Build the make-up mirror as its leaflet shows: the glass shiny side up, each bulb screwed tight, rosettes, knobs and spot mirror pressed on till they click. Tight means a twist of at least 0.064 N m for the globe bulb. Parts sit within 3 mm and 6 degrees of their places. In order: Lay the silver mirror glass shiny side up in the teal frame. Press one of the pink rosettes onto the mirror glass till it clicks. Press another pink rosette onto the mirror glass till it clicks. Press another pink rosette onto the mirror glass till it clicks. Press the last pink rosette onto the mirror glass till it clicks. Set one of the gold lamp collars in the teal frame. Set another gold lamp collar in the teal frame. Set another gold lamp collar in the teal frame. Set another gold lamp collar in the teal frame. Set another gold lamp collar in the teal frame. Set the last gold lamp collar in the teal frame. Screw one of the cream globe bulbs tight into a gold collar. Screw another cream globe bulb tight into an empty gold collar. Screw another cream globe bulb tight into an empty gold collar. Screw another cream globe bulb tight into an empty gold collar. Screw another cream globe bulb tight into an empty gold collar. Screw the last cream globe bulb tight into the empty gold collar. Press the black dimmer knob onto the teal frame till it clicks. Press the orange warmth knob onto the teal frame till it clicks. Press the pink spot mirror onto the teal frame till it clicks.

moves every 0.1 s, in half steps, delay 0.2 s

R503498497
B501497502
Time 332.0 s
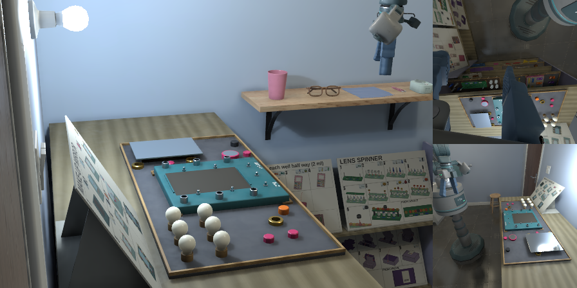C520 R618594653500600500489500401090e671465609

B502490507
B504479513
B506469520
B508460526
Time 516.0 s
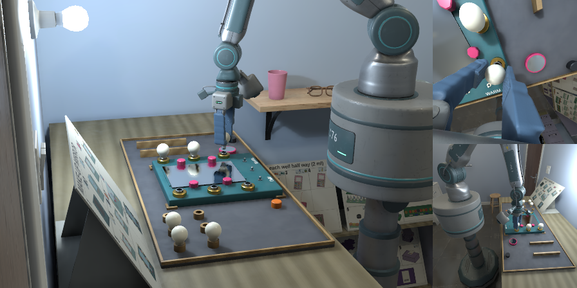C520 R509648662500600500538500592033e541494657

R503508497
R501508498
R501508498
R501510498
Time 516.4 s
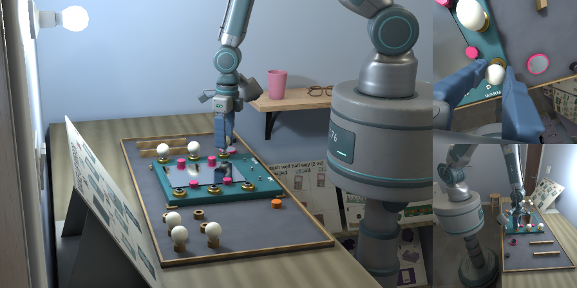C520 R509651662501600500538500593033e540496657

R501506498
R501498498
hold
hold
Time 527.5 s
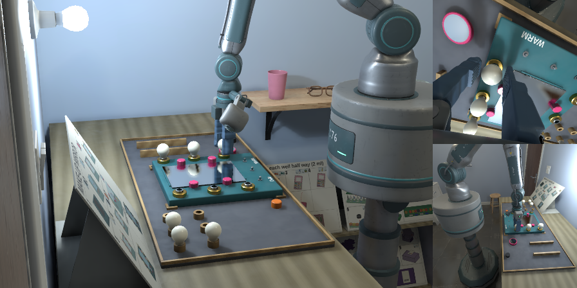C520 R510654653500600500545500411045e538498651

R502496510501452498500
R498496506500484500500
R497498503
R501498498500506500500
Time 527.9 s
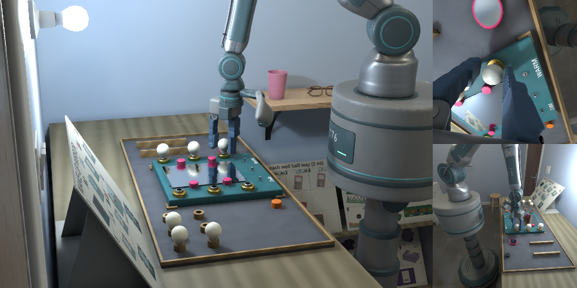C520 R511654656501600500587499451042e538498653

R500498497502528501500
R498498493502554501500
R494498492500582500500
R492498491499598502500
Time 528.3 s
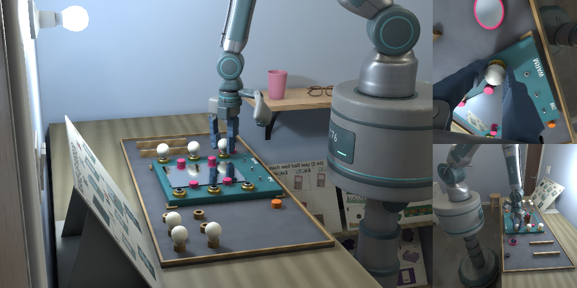C520 R511654656500600500583500444032e538498653

R488498493499606502500
R488498495499608502500
R487498500500608503500
R487498503500606503500
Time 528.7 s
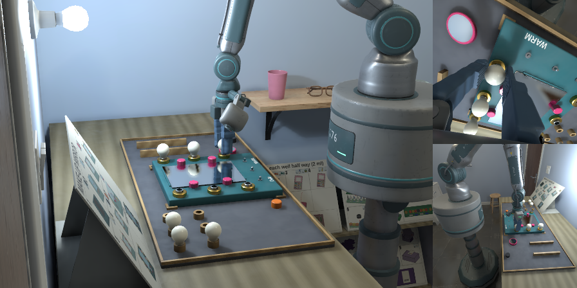C520 R508654654501600500528500404032e537499652

R488498505500606503500
R491498508502608501500
R494498511502608501500
R495498512502606501500
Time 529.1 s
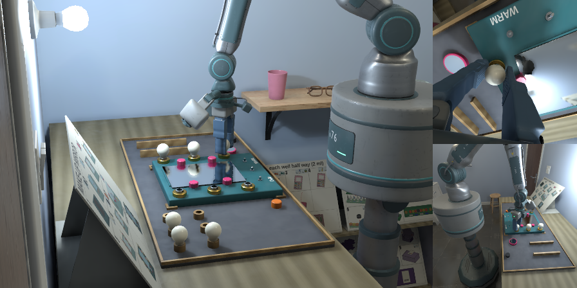C520 R505654654501600500449500414032e537500652

R499498514502606501500
R501498514502608501500
R504498514500608500500
R507498514501606498500
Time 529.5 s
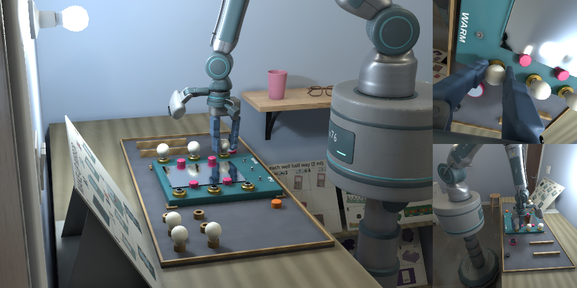C520 R503654657500600499403500478032e536500654

R510498513503606500500
R512498510503602500500
R512498507501578498500
R510498503501550498500
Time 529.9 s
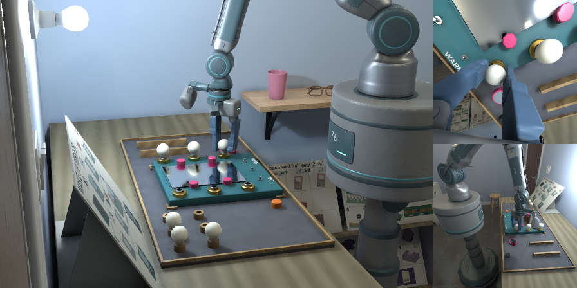C520 R503654660500600500417500555032e537500656

R507498501500526500500
R506498499
hold
hold
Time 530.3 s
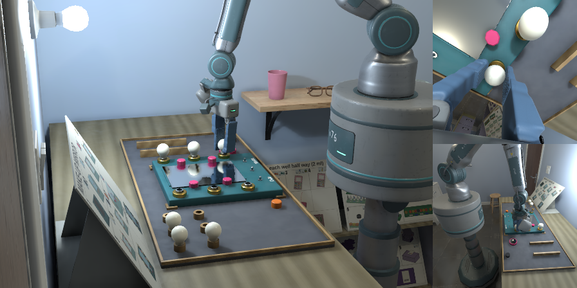C520 R505654662500600500446500584033e537500657

R504498498498502499513
hold
hold
hold
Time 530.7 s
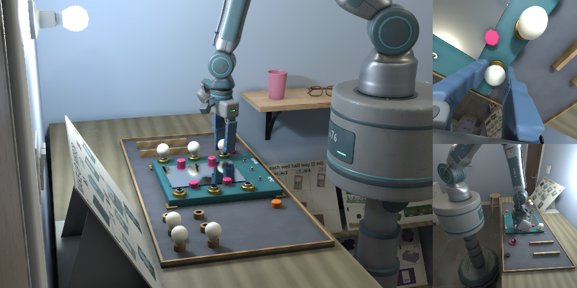C520 R505654662500600500447500585032e537500657

R503498500
R502496504
R499488504
R499474502
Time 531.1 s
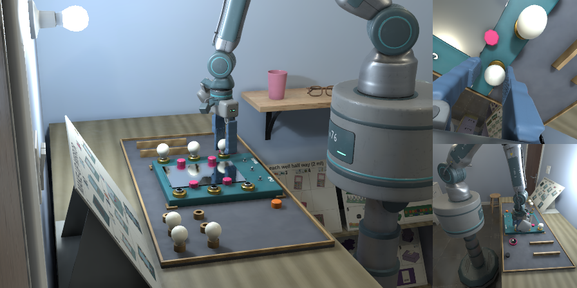C520 R505654662500600500447501585045e537500657

R499458494502496501500
R499442486502490501500
R497440466500476500500
R490452440500458500500
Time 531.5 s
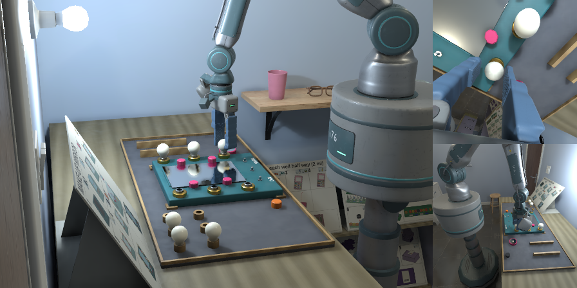C520 R504649662500600500446500584045e540496657

R484468416500442500500
R481478401500430500500
R481484394500426500500
R481486394500426500500
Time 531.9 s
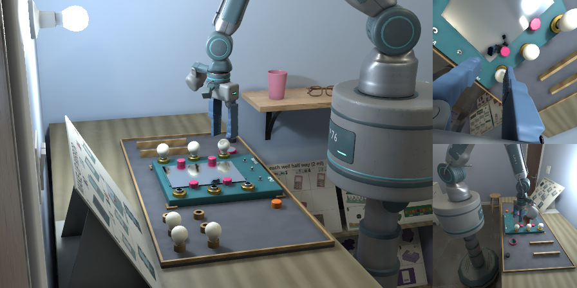C520 R502639650500600500424500565045e545490648

R481488394500424500500
R480490393497424500500
R479494394497424500500
R479496394499424502500
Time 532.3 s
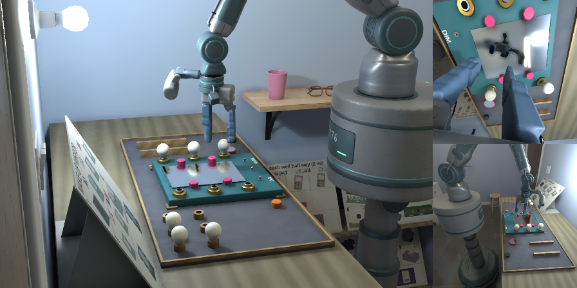C520 R497636628500600501401500513045e545490634

R479496394500424500500
R481498394498426499500
R480500395497426500500
R480502395497424500500
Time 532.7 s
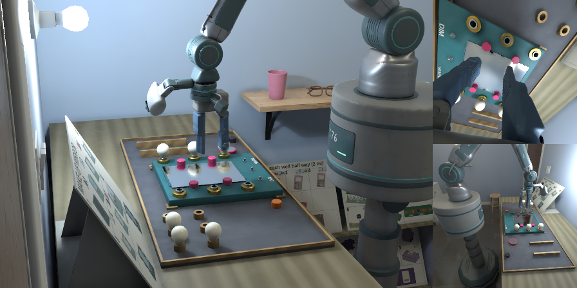C520 R492636604500600502410501456045e545494621

R480504395497424500500
R480506395497426500500
R479508397499426502500
R479508397499424502500
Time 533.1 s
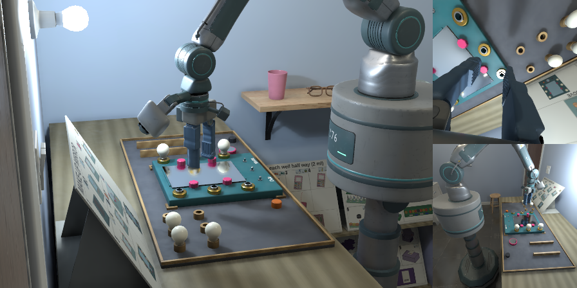C520 R487637581500600501449501414045e544501609

R479512400498426499500
R479516403498430499500
R482524418497440500500
R489532441497456500500
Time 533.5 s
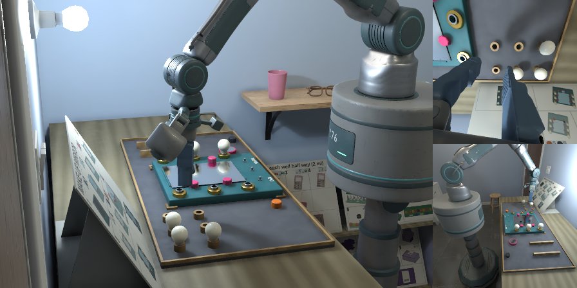C520 R482639558500600501503501400045e543512596

R494532469497474500500
R498528490
R500516500
R502506504499500502500
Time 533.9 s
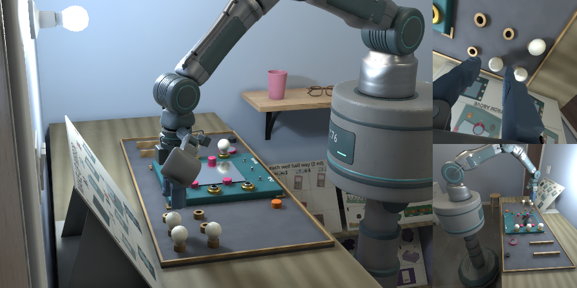C520 R479646544501600501538501407045e541524589

hold
hold
hold
hold
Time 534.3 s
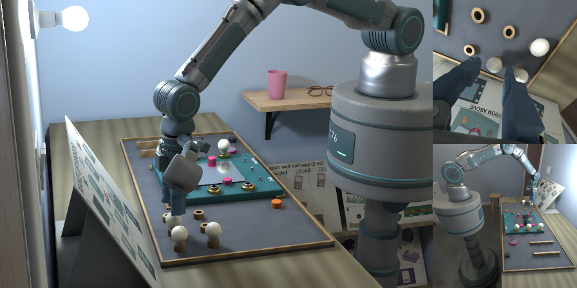C520 R479648544500600500539500408045e541526588

hold
R501496506
R499496507
hold
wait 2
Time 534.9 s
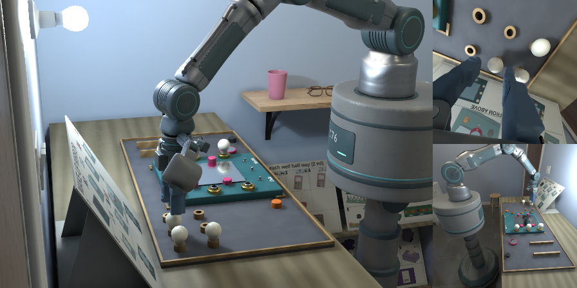C520 R479648545500600500539500408045e541525589

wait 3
R500508503
R502518504
R502532504
R499540504
R501538506
